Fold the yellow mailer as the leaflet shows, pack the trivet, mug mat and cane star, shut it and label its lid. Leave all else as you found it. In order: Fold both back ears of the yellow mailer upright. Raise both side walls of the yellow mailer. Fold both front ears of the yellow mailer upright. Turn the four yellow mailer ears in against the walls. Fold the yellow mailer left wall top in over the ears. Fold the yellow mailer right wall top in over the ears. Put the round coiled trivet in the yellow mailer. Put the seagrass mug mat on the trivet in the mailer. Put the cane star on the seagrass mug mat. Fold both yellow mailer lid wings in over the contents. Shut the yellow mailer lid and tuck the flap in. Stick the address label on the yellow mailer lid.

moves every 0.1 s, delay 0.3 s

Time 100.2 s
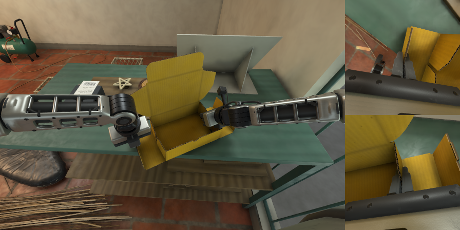C548 R533618356469570564590501543002e606541296 L468616318494599515591499542002e408539282 E488549

L510479506494500514500
L514479507494500514500
L518480509494500514500
L521482510494500514500
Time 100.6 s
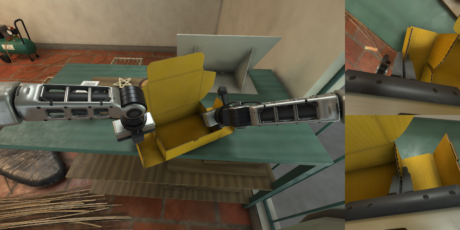C548 R533618356469570564590501543002e606541296 L470610319479598508590516541002e420534289 E488549

L522485510495500513500
L516492507497500508500
R500506499503500502500 L507499504501501500540
L501509502507501486540
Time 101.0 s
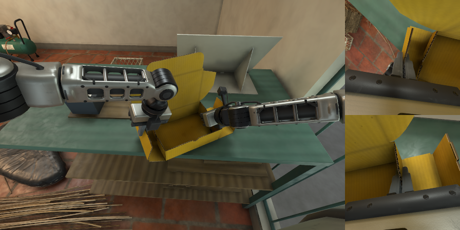C548 R533618356469570564591501542002e606541296 L477601322458591497583539538002e440531294 E488549

L500514501512501474540
L498509500514500468540e431504484
L496501498515500467540e429504476
L493501496513500470527
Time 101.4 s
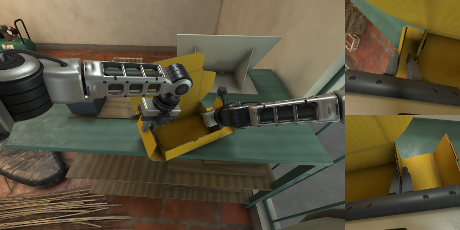C548 R533618356469570564591501542002e605541295 L480602323466594502587531539042e432533292 E488549

L491505495511500474500
L494512498509500479500
L500518500507500483500
L506520502506500486500
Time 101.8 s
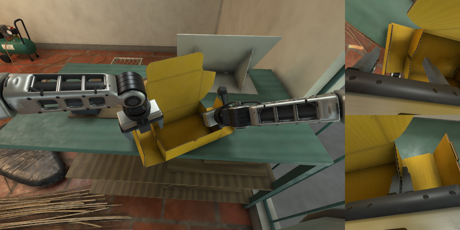C548 R533618356469570564590501543002e606541296 L477603322510597522589482541100e405536281 E488549

L509517504506500488500
L512509506504500491500
L514500507502500495500
L515489507502501497500e506498506
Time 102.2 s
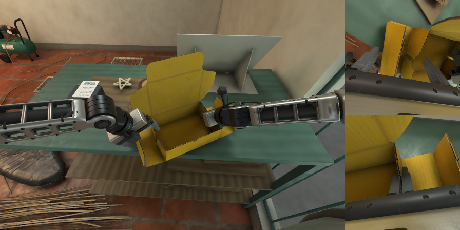C548 R533618356469570564590501543002e606541295 L478610322533589532582456538100e397545272 E488549

L514483506502500496500e504493506
R499506500 L514481506502500495500
L515483507502500494500
L516485508503500493500
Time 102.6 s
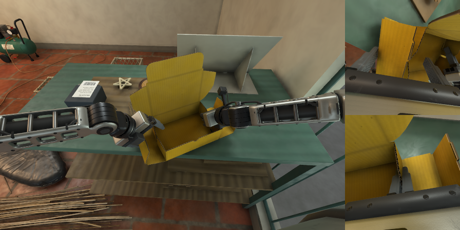C548 R533618356470570564591501542002e606541296 L482609325539585535578449536101e399545274 E488549

L515489507503500493500
L515492507503500495500
L513496507502500496479
L506501503
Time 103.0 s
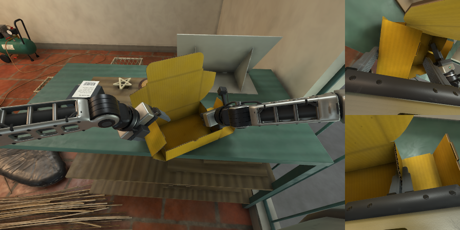C548 R533618356469571564591501542002e606541296 L489602327546580538573441534101e400545275 E488549

L498506499500500499460
L493508497500500500477
L495507497
L496506498
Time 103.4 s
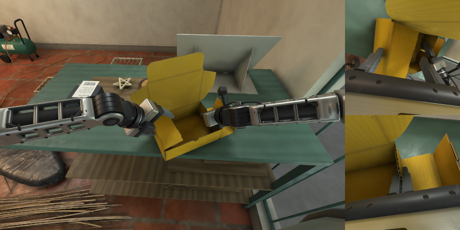C548 R533618356469571564591501542002e606541295 L491601329549577540571438533067e401547275 E488549

hold
hold
hold
L501506502495500511496
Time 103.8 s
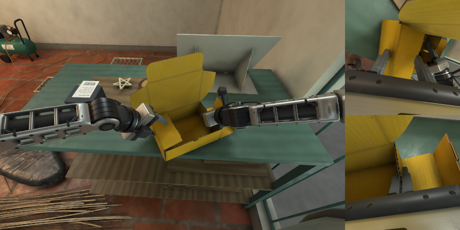C548 R533618356470571564591501542002e606541296 L490603328550577540571437532057e399548273 E488549

L501511502490500523493e531481530
L502513502488500526500
L501515502489500523493
L499516500492500517500
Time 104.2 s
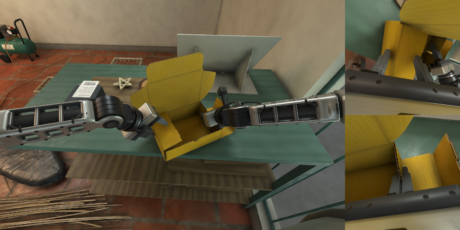C548 R533618356470571564591501542002e606541296 L490606328537586534580451536050e405544279 E488549

L497516499495500512490
L496514499497500509489
L496513499497500507487
L494510498496500509500
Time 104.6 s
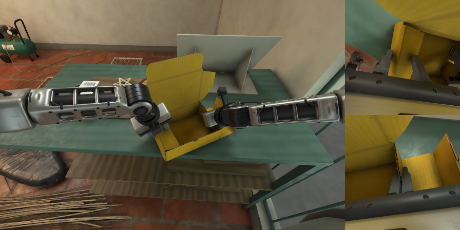C548 R533618356470571564591501542002e606541296 L489611328513596523589479541033e418542287 E488549

L496508498496500512494
L493506499506499515495
L492505500517499516500e516494506
L492505501523499515500e516496505
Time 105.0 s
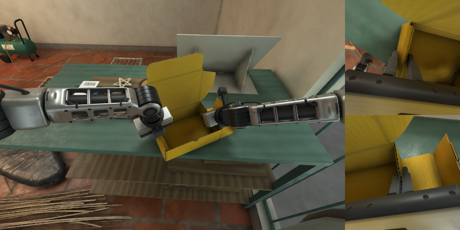C548 R533618356470571564591501542002e605541296 L487615327500598518591493541017e424541289 E488549

L493505502525499514500e519501504
L494504502526499513500e522506503
L494503502524499512500e523508502
L495503502515499508500
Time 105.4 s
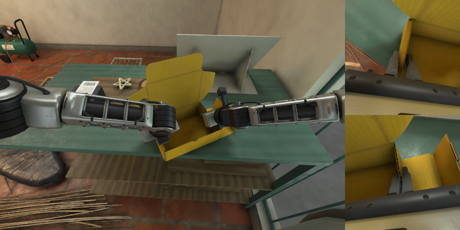C548 R533618356470571564591501542002e605541296 L486615327480586547591499541017e431540292 E488549

L495503501505499503483
hold
hold
hold
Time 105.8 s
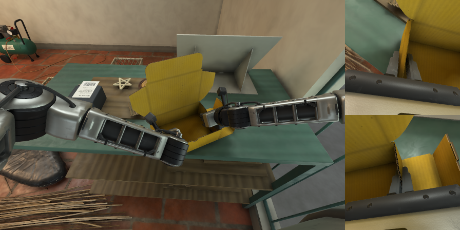C548 R533618356470570564591501542002e605541296 L486616327472571565591498541013e438542292 E488549

L497503502
hold
hold
L497502502500500501507
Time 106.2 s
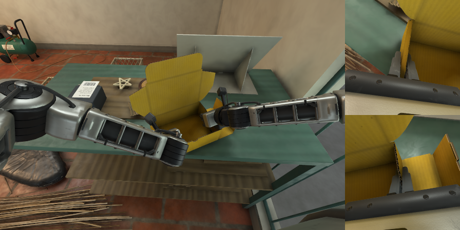C548 R533618356470571564591501542002e605541296 L486616327472571564591499541010e438542292 E488549

hold
L498503502
L497507502501499500507
L497511502
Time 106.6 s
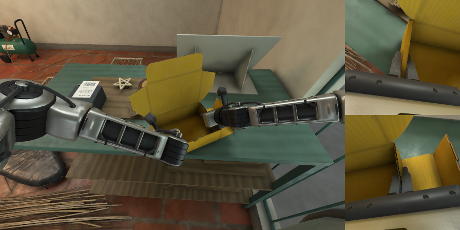C548 R533618356470571564591501542002e605541296 L486616327471571564591500541010e438542292 E488549

L497515502
L498518501500500501500
L498519502
L498518502
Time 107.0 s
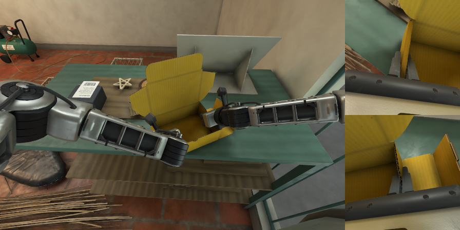C548 R533618356470571564591501542002e605541296 L486616328471571564591499542010e438543292 E488549

hold
L497516502
hold
hold
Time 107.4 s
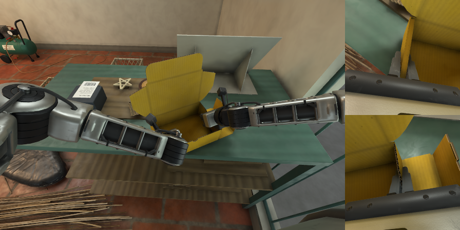C547 R533618356470570564591501542002e605541296 L486618328471572563591500542010e438544292 E488549

hold
L497508502502500501490
L497501502502500501525
L498499502
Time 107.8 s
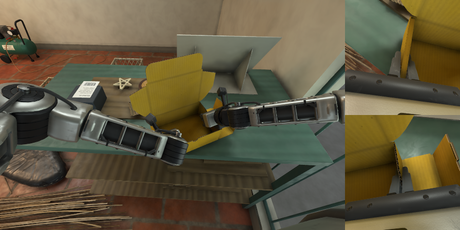C547 R533618356470570564591501542002e605541296 L486618328471572563591500542010e438544292 E488549

R500505501503500502538 L498497503
L499489502e501491502
R500503501503500502536 L499481501e497485503
R502492497 L501477498494500497500e490483502
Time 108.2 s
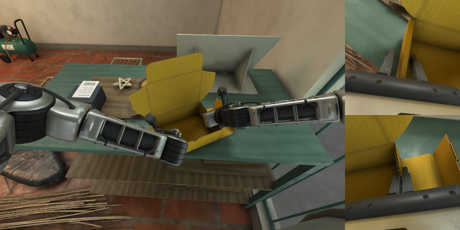C548 R533618356470571564591501542014e606541296 L485616327471572563591500542035e437543292 E488549

R504479493 L502480495487500494500e483485500
R506468492 L504481494484500493500e482486499
R509468493500500500510 L506483493483500493465e487488499
R512478498495500497500 L510486496483500493500e491492499
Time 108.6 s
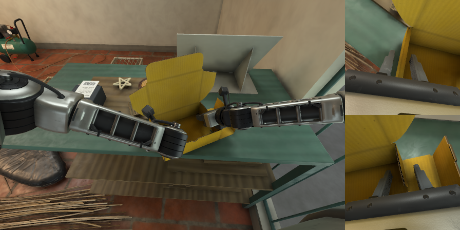C548 R534614354469569565591501542050e608539293 L485608326474578557591500542035e433537292 E488549

R514488502489500495500 L514490500483500492500e498496500
R515494504485500493500 L520496504483500492500
R517497505483500492500 L525503507484500493500
R518498506483500492500e492480510 L524517507487500494500e512507500
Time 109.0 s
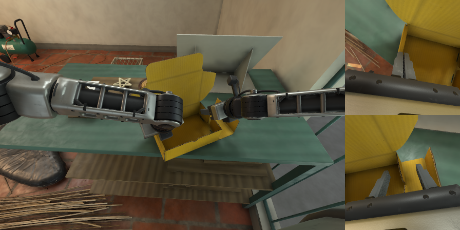C548 R538604352472575560591501542060e612531290 L490602324484592536591500542000e430533292 E488549

R518499506483500492500 L519529507491500496500e518519499
R519498506483500492500 L510540504496500498500e516527497
R519499506483500492500 L504545501e510526495
R519499506483500492500 L500539500
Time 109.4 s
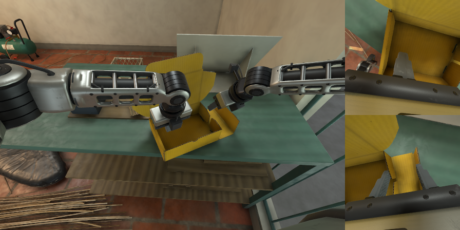C548 R546602355481590540591500542060e609523294 L499607327492598517591500542000e437538293 E488549

R517498505484500493500 L499526500
R510498503490500496500 L500513500
R503500501496500498500
hold
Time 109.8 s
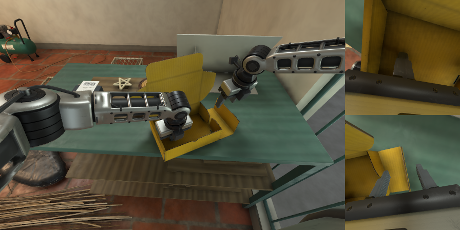C548 R554602358492598517591500542060e604520299 L500622328493598516591500542000e441547291 E488549

R500501501
R501503500500500500495
R501517498500501500500
R500532496500502500500
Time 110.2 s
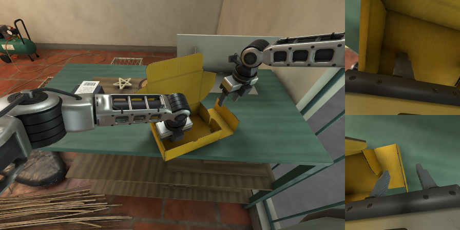C548 R555601358494599513591500542060e603520300 L500622328493598516591500542000e441547291 E488549

R500534495
R500527496500501500475
R498516498
R497508499500500500471
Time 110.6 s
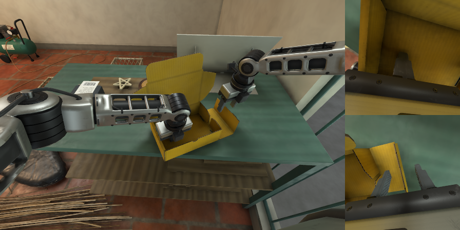C548 R555611356494599513591500540055e602525301 L500622328493598516591500542000e441547291 E488549

R498503500
hold
hold
hold
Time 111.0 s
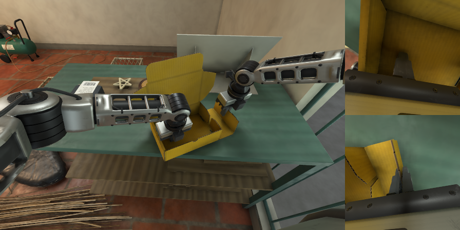C548 R554616356494599514592500540002e601526302 L500622328493598516591500542000e441547291 E488549

hold
R498500500500500500500
R497494499502500496500e497492502 Le500503499
R495486498504500492500e493487505
R491480497505500489500
R487478495505500488500e488490508
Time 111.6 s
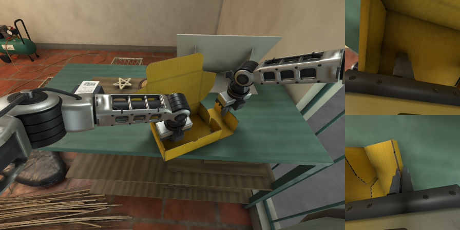C548 R554615355498599515592496540002e600525303 L500622328493598516591500542000e441547291 E488549

R483478494506500487500e486493509
R480480493506500487500e480493512
R477483492506499487500e474492514
R476486491505499488500e469493515
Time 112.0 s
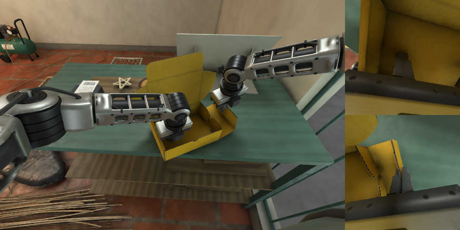C548 R550606354517596524589475538002e595520306 L500622328493598516591500542000e441547291 E488549

R483492494503499493500e480496509
R492499498500500501540
R498509500494500514540
R499514501488500526540
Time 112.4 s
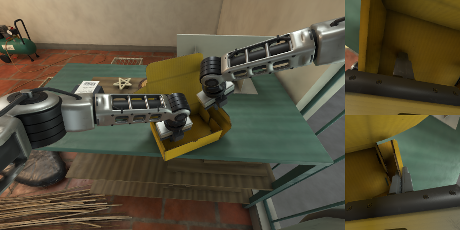C548 R543600350534589531582456536002e584517312 L500622328493598516591499542000e441547291 E488549

R503509501486500532540
R505501503486500534540
R508501504487500531521
R510505506489500526500
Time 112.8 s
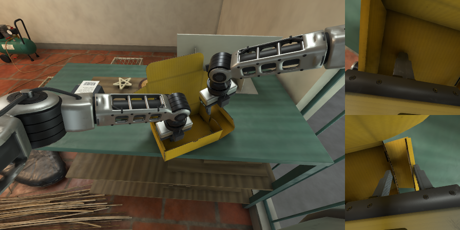C548 R542603350506598518591488539079e596521305 L500622328493598516591499542000e441547291 E488549

R507512504492500521500
R502518501494500517500
R496520498494500514500
R491517497495500513500e497513501
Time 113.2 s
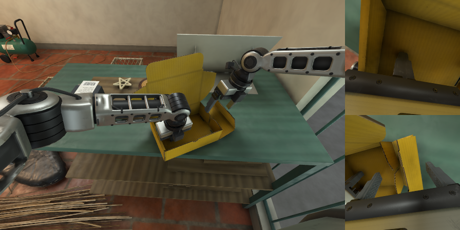C548 R545605352467594502588530538100e606528298 L500622328493598516591500542000e441547291 E488549

R487509495496500509500
R486500495498500505500
R486490495498500503500
R488484495498500504500
